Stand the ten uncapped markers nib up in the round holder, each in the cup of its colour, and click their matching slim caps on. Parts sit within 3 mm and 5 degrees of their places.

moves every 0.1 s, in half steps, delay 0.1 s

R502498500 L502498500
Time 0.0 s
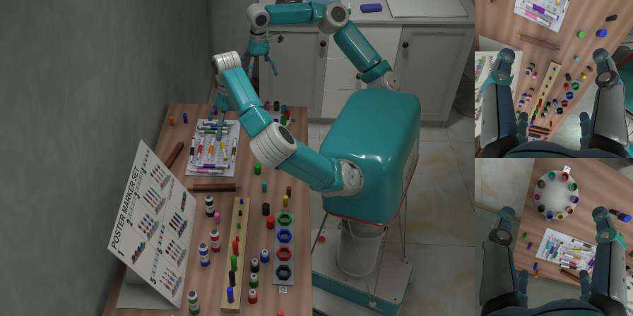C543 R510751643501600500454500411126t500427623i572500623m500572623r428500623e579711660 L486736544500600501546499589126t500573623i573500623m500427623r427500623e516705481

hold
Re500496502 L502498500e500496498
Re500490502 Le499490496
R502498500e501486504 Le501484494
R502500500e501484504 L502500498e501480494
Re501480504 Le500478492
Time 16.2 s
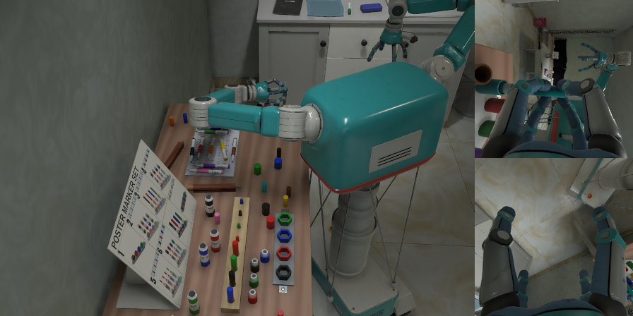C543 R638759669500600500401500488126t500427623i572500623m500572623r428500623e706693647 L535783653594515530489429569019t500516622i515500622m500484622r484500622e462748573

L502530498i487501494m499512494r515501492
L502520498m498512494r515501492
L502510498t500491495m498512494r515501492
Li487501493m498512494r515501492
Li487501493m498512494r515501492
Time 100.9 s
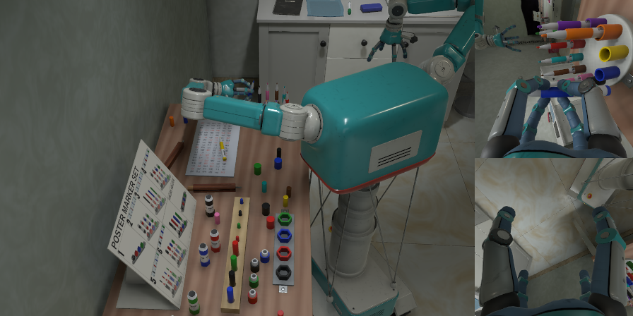C543 R638759669500600500401500488126t500427623i572500623m500572623r428500623e706693647 L502777645593525526501571430019t500516622i516500622m500483622r483500623e458734566

L510514500504494479500
L502512498500496490500
L500504498499500496500
hold
hold
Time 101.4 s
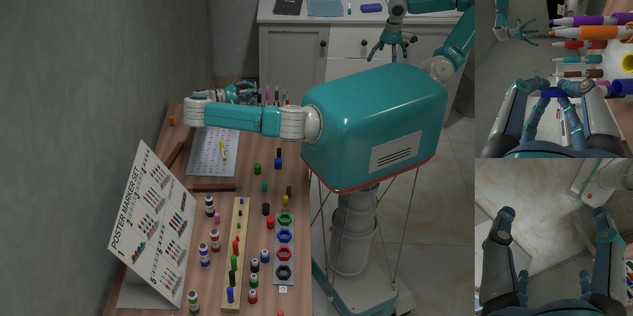C543 R638759669500600500401500488126t500427623i572500623m500572623r428500623e706693647 L505779647595506530517571432019t500516622i516500622m500483622r483500623e458741566

L505506497498500500500
L507514496496500501500
L505522497
L502528498
L502534498
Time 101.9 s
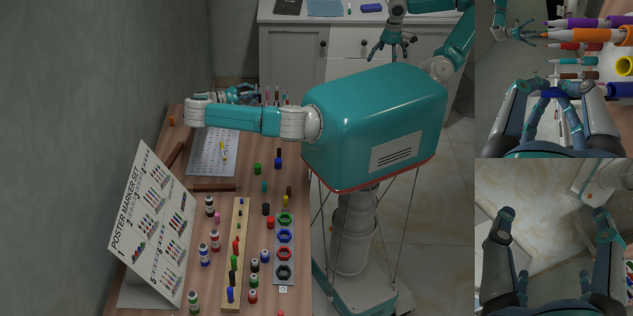C543 R638759669500600500401500488126t500427623i572500623m500572623r428500623e706693647 L506782646595507530516570430019t500516622i516500622m500483622r483500623e459743567

L502536500
L502530500
L500520498
L502510498
hold
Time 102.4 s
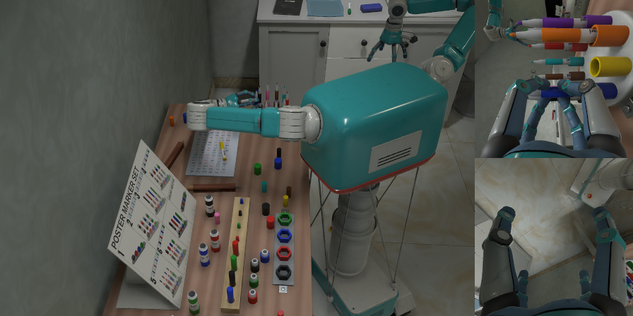C543 R638759669500600500401500488126t500427623i572500623m500572623r428500623e706693647 L506791646595507529516570430019t500516622i517500622m500483622r483500623e460748569

hold
L498498498t500492497i489501495m500511495r511501495
L496496499t500497499i496500499m500504499r504500499
L491494498t500501500i501500500m500499500r499500500
L489492494t500502500i502500500m500498500r498500500
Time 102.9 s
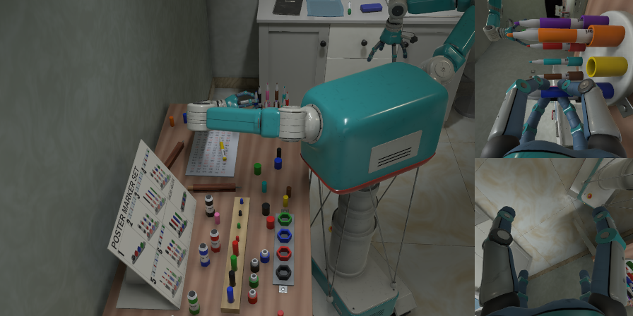C543 R638759669500600500401500488126t500427623i572500623m500572623r428500623e706693647 L506791646595507530516570430020t500517623i517500622m500483622r483500623e460749569

L480484492t500503499i503500499m500497499r497500499
L473476489t500503499i504500499m500497499r497500499
L470480484504506507500t500504500i503500500m500497500r497500500
L473488477509516514500i503500501m500497501r497500501
L476494472515524522500t500502501i502500501
